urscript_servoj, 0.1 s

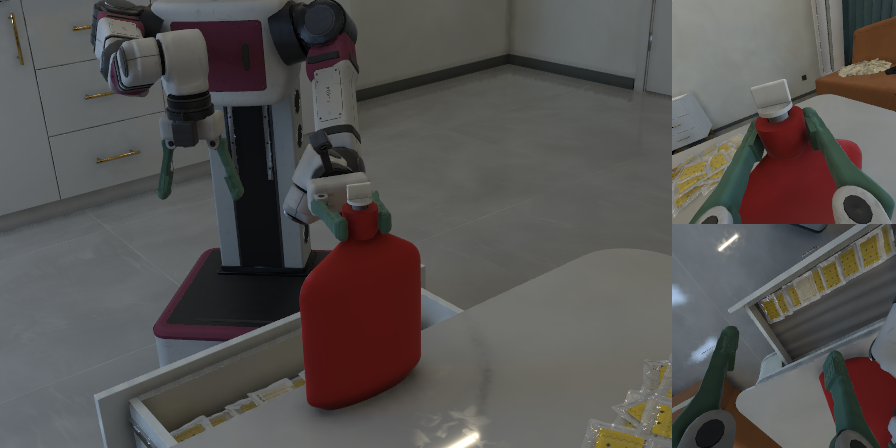R joints 89 -8 29 -164 110 -149, 522 77 693, 0 0 -100, 0 100 0, 100. L joints 35 12 72 -51 -35 -120, 678 346 714, 91 41 -1, 41 -91 0, 42. Torso joints 406. Camera 1640 479 1151, -90 -16 -41, -15 99 -5
servoj([1.5539, -0.1328, 0.5038, -2.8600, 1.9178, -2.5942]) # right
rq_move(0) # right
servoj([0.6033, 0.2180, 1.2641, -0.8868, -0.6051, -2.0917]) # left
rq_move(149) # left
set_torso([0.406])

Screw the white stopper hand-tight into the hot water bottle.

servoj([0.6055, 0.2185, 1.2684, -0.8806, -0.6092, -2.1010]) # left
rq_move(172) # left
